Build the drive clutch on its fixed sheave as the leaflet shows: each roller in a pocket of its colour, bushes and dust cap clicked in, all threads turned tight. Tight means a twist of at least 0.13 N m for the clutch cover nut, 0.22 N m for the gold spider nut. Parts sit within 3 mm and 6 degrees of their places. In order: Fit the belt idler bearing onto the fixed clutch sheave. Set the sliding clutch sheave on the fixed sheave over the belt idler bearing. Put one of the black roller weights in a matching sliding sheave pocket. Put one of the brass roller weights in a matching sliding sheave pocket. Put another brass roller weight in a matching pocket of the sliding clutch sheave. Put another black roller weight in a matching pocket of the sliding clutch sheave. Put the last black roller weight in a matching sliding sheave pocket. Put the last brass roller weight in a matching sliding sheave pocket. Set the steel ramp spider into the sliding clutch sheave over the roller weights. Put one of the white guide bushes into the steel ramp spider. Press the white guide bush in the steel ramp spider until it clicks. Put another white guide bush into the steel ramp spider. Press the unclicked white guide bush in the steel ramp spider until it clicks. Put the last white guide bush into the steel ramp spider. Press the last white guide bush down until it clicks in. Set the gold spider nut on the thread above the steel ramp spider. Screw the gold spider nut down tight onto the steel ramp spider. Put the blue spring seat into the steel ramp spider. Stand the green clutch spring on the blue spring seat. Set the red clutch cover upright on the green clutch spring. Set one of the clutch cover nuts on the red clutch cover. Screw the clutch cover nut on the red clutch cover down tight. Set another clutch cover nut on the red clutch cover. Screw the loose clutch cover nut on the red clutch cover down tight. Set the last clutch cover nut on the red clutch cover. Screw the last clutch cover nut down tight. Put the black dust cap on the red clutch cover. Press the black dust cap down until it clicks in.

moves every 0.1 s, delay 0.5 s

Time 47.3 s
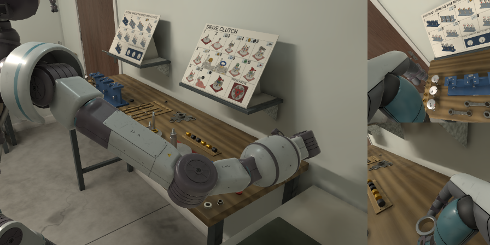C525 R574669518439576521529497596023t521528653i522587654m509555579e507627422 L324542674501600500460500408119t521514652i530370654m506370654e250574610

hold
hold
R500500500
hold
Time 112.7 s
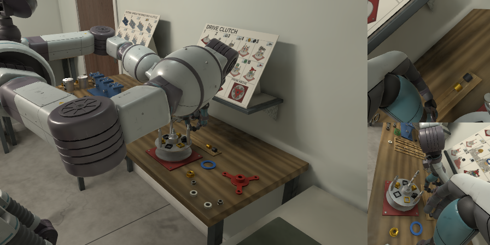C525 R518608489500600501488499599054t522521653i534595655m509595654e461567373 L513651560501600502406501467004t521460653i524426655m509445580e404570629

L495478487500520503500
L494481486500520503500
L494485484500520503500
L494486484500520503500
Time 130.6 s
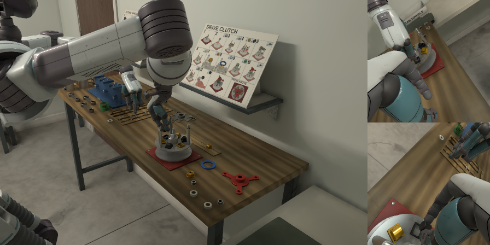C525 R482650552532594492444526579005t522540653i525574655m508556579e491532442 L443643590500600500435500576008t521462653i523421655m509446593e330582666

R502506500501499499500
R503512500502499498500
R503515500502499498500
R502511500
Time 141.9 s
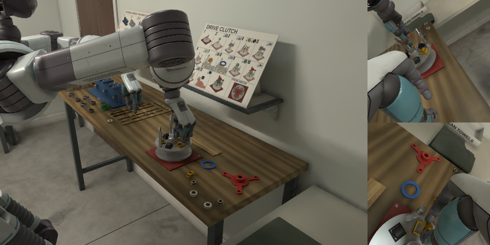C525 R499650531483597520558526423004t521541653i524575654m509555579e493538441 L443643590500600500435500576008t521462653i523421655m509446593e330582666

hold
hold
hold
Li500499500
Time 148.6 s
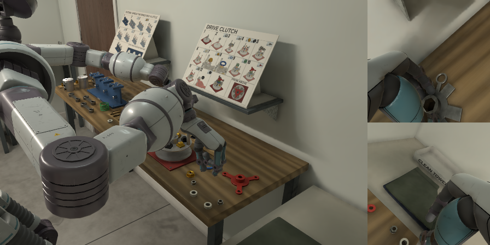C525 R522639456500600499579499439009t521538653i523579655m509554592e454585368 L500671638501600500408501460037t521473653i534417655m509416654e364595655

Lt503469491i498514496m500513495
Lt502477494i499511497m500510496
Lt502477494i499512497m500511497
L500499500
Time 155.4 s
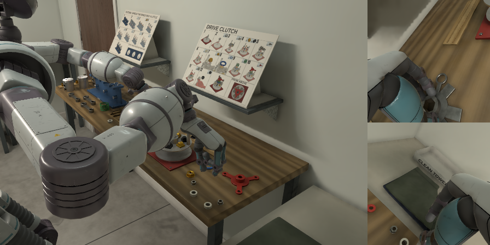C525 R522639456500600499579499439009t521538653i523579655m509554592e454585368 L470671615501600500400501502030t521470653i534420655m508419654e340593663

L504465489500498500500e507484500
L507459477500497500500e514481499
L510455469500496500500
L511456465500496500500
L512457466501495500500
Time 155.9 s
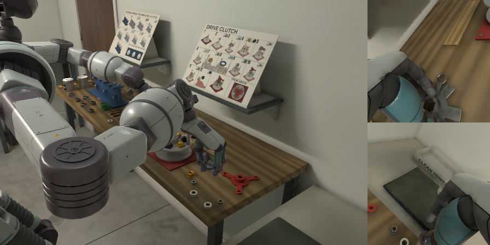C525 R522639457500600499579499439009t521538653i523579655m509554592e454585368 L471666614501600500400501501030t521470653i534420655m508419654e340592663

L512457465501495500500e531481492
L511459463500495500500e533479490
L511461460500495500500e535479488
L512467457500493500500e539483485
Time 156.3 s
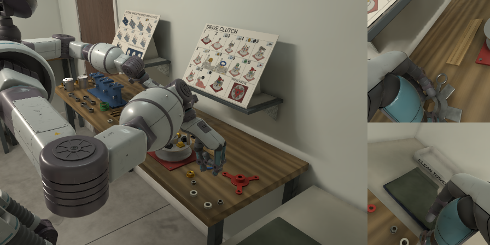C525 R522639456500600499579499439009t521538653i523579655m509554592e454584368 L474651604501600500400501497030t521470653i534421655m508419654e347585662

L513473453500492500500e543485481
L513480450500491500500e547488476
L513485448500491500500e549489472
L513492447500491500500e550493469
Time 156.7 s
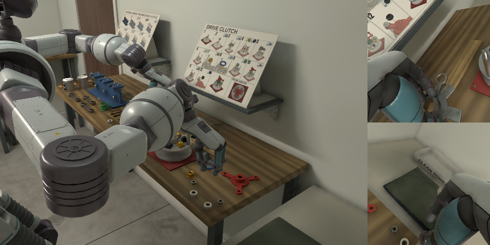C525 R522639456500600499579499439009t521538653i523579655m509554592e454584368 L479633587501600500401501488030t521470653i534421655m508419654e360578659

L514498446500492500500e549497466
L514504448500493500500e546501464
L513507452501494500500e541502465
L510509462500496500500e532504471
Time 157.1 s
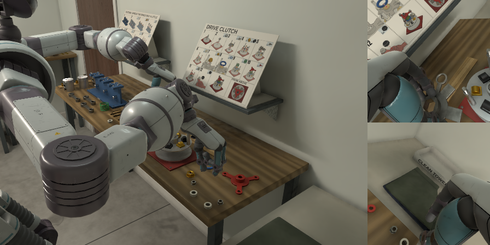C525 R522639456500600499579499439009t521538653i523579655m509554592e454584368 L484626569501600500403501477030t521470653i534421655m508419654e379573650

L507507473500497500500e522504479
L503502487e511502489
Le504500496
hold
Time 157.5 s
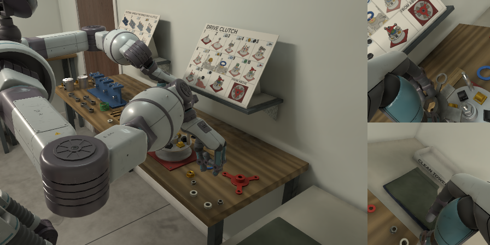C525 R523639456500600499579499439009t521538653i523579655m509554592e454584368 L489627548500600500406500467030t521470653i534421655m508419654e398573636

L500499500
Lt503465488
hold
L500500500
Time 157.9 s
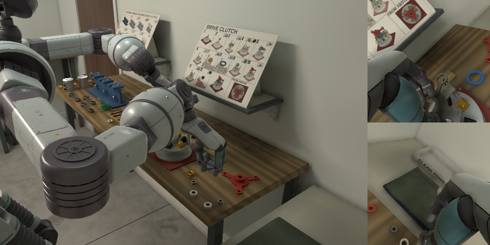C525 R523639456500600499579499439009t521538653i523579655m509554592e454585368 L491629541500600500407500464030t521470653i534421655m508419654e404574630

L501505499500500501500
L502511498500501502500
L502518497
L501520498e500510499
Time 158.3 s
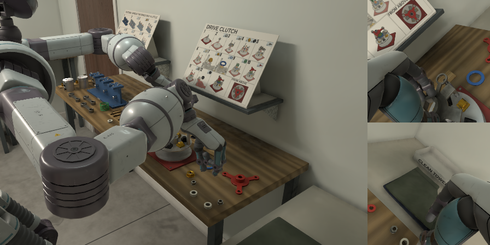C525 R522639456500600499579499439009t521538653i523579655m509554592e454585368 L491629540500600500406500465030t521470653i534421655m508419654e404574630

L500521500e499510500
L500517501e499508500
L499511500499502500500e498507502
L500502500499504500500e497501503
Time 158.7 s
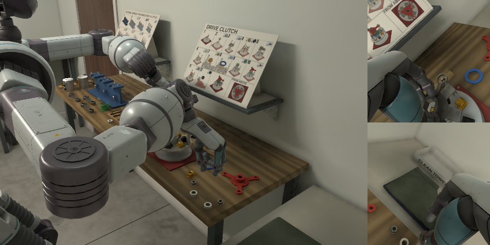C525 R522639456500600499579499439009t521538653i523579655m509554592e454585368 L492635540498600500406498466030t520470653i534420655m508419654e405577629

L500498500500505500500
L500498500500505500500
hold
hold
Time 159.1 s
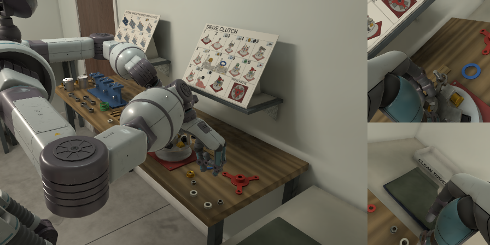C525 R522639456500600499579499439009t521538653i523579655m509554592e454584368 L492641540498600499406498467030t520470653i534420655m508419654e404580629

L500499500500498500500
L500499500500496500500
L499498499500496500500
hold
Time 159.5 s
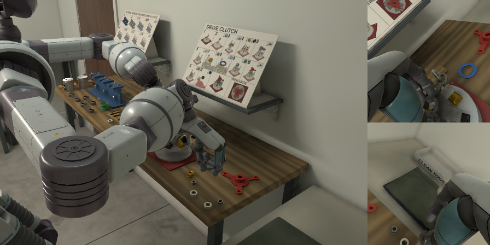C525 R522639456500600499579499439009t521538653i523579655m509554592e454584368 L492641540498600500404498472030t521470653i534420655m508419654e403580630

hold
L500499500
L500500500
L500505500
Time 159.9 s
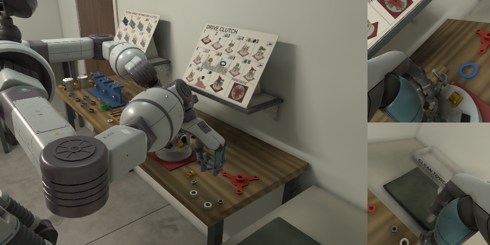C525 R522639456500600499579499439009t521538653i523579655m509554592e454584368 L492641540498600499405498468030t520470653i534420655m508419654e404580629

L500510500500499500500
L500513501
L500512501
L500510500
L500508500e500503500
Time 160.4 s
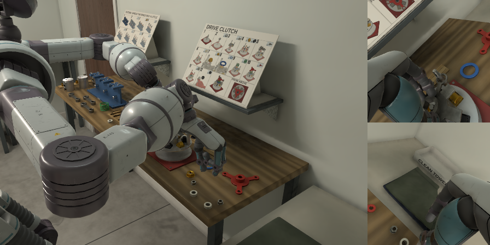C525 R522639456500600499579499439009t521538653i523579655m509554592e454584368 L492642540498600499405498468030t520470653i534420655m508419654e404581629

L500504500
hold
hold
hold
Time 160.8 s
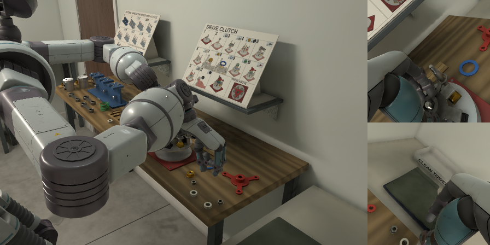C525 R522639456500600499579499439009t521538653i523579655m509554592e454584368 L492647540498600499406498467030t520470653i534420655m508419654e404585629

Rt500494502i500507502m499500506
Rt499479503i499524503m498507527
Rt500463502i506538501m498534552 L500500500
Rt500458498i506538498m500561554
Rt501468496i509527496m502559534
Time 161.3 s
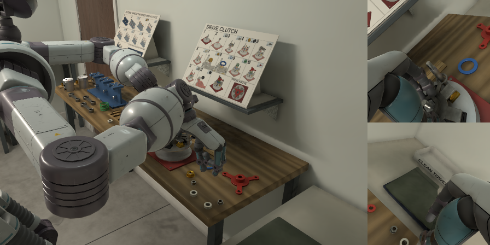C525 R522639456500600499579499439009t521538653i523579655m509554592e454585368 L492648540498600499406498467030t520470653i534421655m508419654e404585629

Ri506514497m502541509
Rm501523500
hold
hold
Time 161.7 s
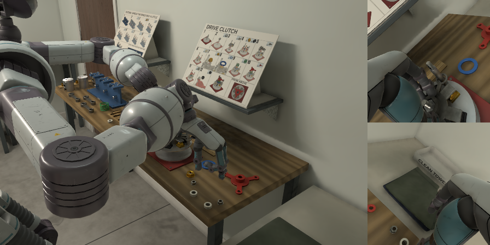C525 R522639456500600499579499439091t521498655i528621656m507597651e454585368 L492649540498600499406498467030t520470653i534421655m508419654e404585629

Rt500499500m500502500
Rt500506501i501498501m500498500 L500501500t503473492i498514496m500512496
Rt500510501i501495501m500494500 Lt501491498i499505499m500504499
Rt500513501i500492501m500491500 Lt500501500i500499500m500499500
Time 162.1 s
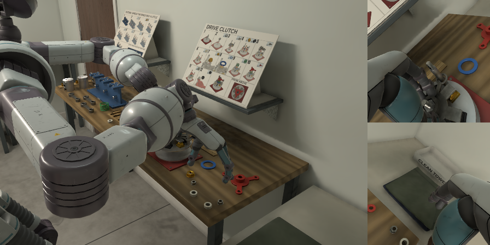C525 R522639456500600499579499439119t522487652i533629654m509629655e454585368 L492649540498600499406498467030t520470653i534421655m508419654e404585629

Rt500511501i500490500m500490500
Ri500490500m500489500 Li500499500m500499500
Ri500490499m500489500 Lt500500499i500499500m500499500
Ri500490500m500489500 Lt500502500i500497500m500497500
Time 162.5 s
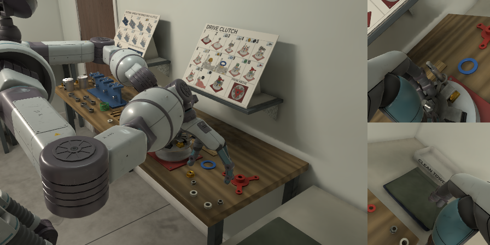C525 R522639456500600499579499439117t521490653i534627655m509628654e454585368 L492649540499600499406498467031t520471653i534421655m509419654e404585629

Rt500500498i500489500m500489500 Lt501505500i500490500m500493500
Rt500504499i500489500m500489500 Lt501505500i499487500m500491500
Rt500508499i500489500m500489500 Lt501502500i499487500m500495500
Rt500510500i500489500m500489500 Lt500499500i499491499
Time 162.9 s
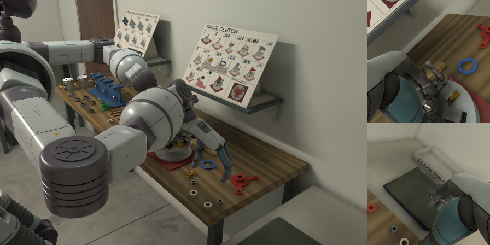C525 R522639456500600499579499439089t522503655i534612655m509613654e454585368 L492649540498600499406498467035t520473653i534419655m508417654e404585629

Rt500511500i500489500m500489500 Lt500498500
Rt500511500i500489500m500489500 Li500498500
Rt500511500i500495500m500495500 Li501501501m501500500
Rt500510500i500495500m500495500 Li501504501
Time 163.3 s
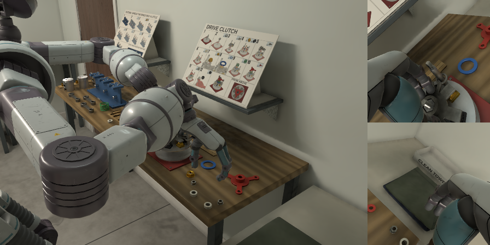C525 R522639456500600499579499439074t522506653i534600655m509601655e454585368 L492649540498600499406498467049t521477653i533408654m508409654e404585629

Rt500511500 Li501505500
Rt500500499i500498500m500498500 Li500505500
Rt500503499i500496499m500496499 Li500504500
Rt500501500i500499500m500499500 Li500503500
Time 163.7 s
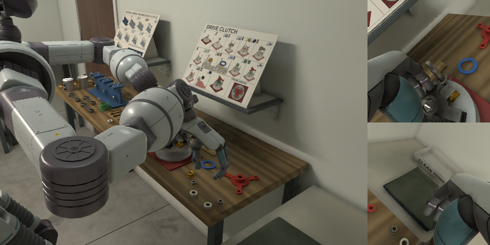C525 R522639456500600499579499439048t522520653i534588655m509588655e454585368 L492649540498600499406498467049t521476653i533404654m509409654e404585629

Rt500504500 Li500503500
Rt500504500
Rt500501500i500499500m500499500
R499501502500501500500t500504499i500497499m500498499 L500499500
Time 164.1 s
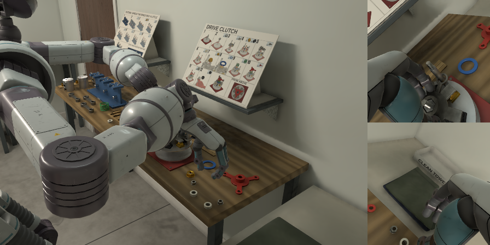C525 R522639456500600499579499439037t522526653i534584654m509584654e454585368 L492649540499600499406498467046t521476653i534409655m509409654e404585629

R494507510500504500500t500501500i500501500m500501500 L500488500i500500501
R488513519500508500500 L500474500i500499500e500484502
R483517526500511500500 L500464501i500498500e500477502
R481519529500513500500 L499462502e499477503
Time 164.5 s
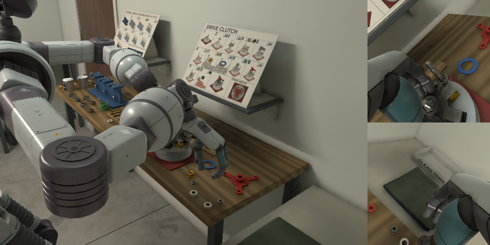C525 R522639456500600499579499439034t522530653i534584655m509584654e454585368 L492649540498600499406498467045t521476653i534410655m509409654e404585629

R481518528500513500500 L493466508500505500500e490481511
R484515524501511501500 L483473519500512500500e474485526
R489510517501507501500 L474482527500517500500e460491537
L469488531499519500500e453496540
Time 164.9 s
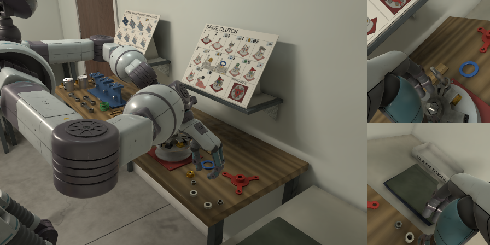C525 R517645464501600499571499429034t522531653i534585655m509585654e462569375 L492638540498600500406498467046t521476653i534410655m509409654e404580629

R498500502500501500500 L469493531499520500500e451499537
L469499530499520500500e449503535
L471504529500521500500
L472510529500520501500
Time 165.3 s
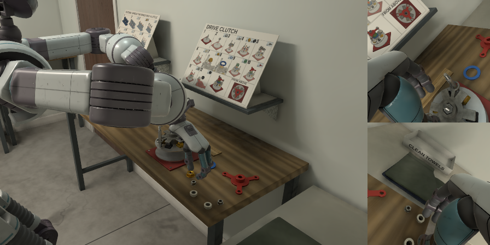C525 R512651472501600500561499421034t522531653i534585655m509585654e475552391 L486629546499600500402499480046t521476653i534409655m509409654e395573638

L472513529499520501500
L472514529499520501500
L472516529499520501500e453506518
L472516529499520501500e455505515
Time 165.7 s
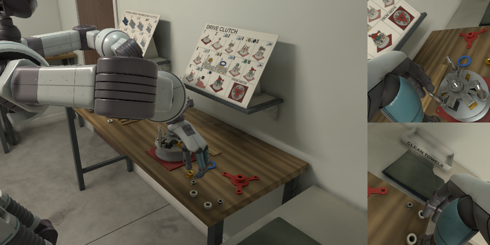C525 R511651473501600500560499420034t522531653i534585655m509585654e475552392 L474627558500600501400500509046t521476653i534409655m509409654e375574652

L472516528499520500500e456506513
L472517528499520500500e459508510
L472516528499520501500
L473515528500520501500
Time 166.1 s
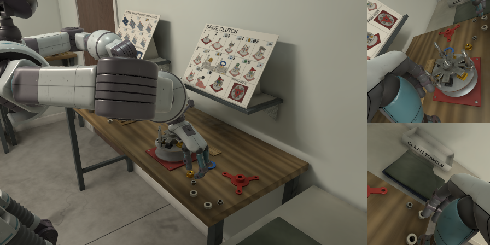C525 R511651473501600500560499420034t522531653i534585655m509585654e475552392 L462633570500600501407500536046t521476653i534409655m509409654e356577660

L477514525500517501500
L482511519500513501500
L488508512499508501500
L495504505500504501500
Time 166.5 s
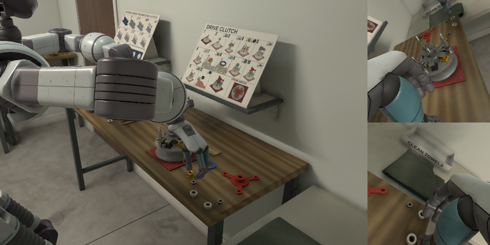C525 R511650473501600500560499420034t522531653i534585655m509585654e475552392 L451639581501600500421500561046t521476653i534409655m509409654e339580665

hold
hold
hold
R500509499
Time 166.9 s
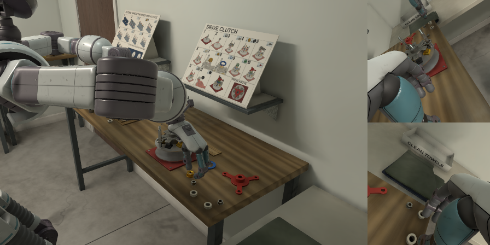C525 R511651473501600500560499420034t522531653i534585655m509585654e475552392 L443643589501600500434501575046t521476653i534409655m509409654e329583666

R499520499
R499532498
R500537499
R500536499
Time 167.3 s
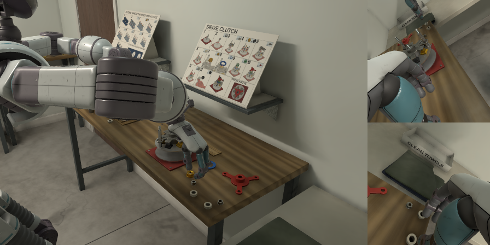C525 R511651473501600500560499420034t522531653i534585655m509585654e475552392 L443644590500600500435500576046t521476653i534409655m509409654e329584666

R499530499500500500500
R499523499
R499516500
R500509500
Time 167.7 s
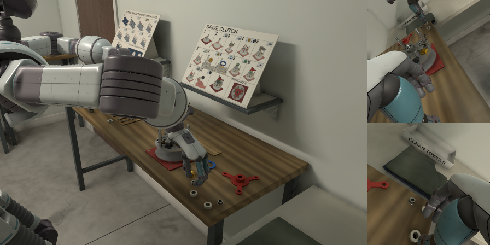C525 R511662472501600499560499420034t522531653i534585655m509585654e479553396 L443644590500600500435500576046t521476653i534409655m509409654e329584666

R500503500
hold
hold
R500501500
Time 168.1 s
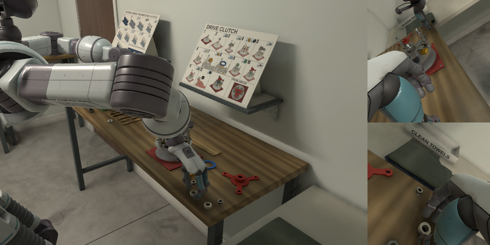C525 R511672472501600499560499420034t522531653i534585655m509585654e482554401 L443644590500600500435500576046t521476653i534409655m509409654e330583666

R500504500t499501501
R500500500
hold
hold
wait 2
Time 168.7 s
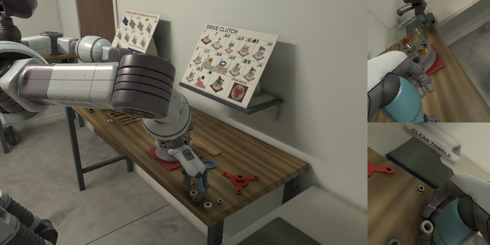C525 R511673472501600500560499420033t521532653i534585655m509585654e482554402 L443643590500600500435500576046t521476653i534409655m509409654e329583666

hold
R500500500t501503499i500499500m500499500
R500499500t501506499i500496500m500496500
Ri500495500m500495500
Rt500504500i500495500m500495500
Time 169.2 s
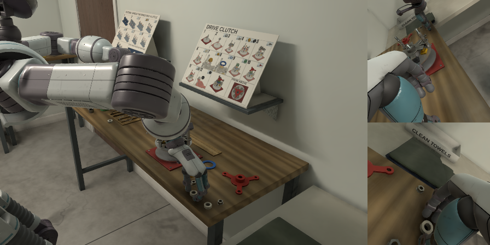C525 R511673472501600499560499420033t521532654i534585655m509585654e482554401 L443644590500600500435500576046t521476653i534409655m509409654e329584666

Rt500503500i500495500m500495500
Ri500495500m500495500
Rt500498500i500499500m500495500
Rm500495500
Rt500501500i500498500m501500500
Rt500507499i500496499m500500499
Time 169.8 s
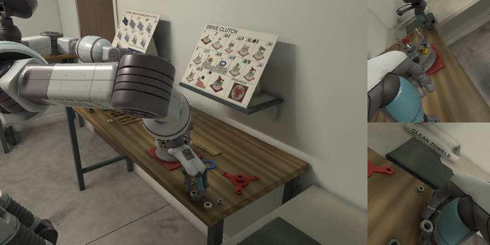C525 R511672472501600499560499420022t522537653i534580655m509580654e482554402 L443644590500600500435500576046t521476653i534409655m509409654e329584666

Rt501511498i499494499m500499499
Rt500506499i499497499
Rt501506499i499496499
Rt501506498m500497498
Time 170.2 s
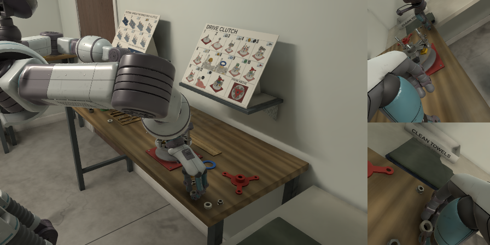C525 R511672472501600499560499420021t521535653i534578655m509574655e482554402 L443644590500600500435500576046t521476653i534409655m509409654e329584666

Rt501508498i499495499
R500498500t501509498i499494498m500496499
R500488501
R500477504500498501500
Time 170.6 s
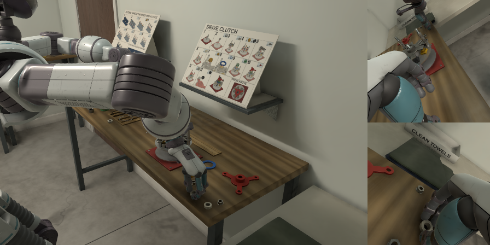C525 R511672472501600499560499420018t521538653i534577655m509575654e482554402 L443644590500600500435500576046t521476653i534409655m509409654e329584666

R499469516500492501500t502510498
R498468528500486500500
R497468537500482500500
R497468539500480500500
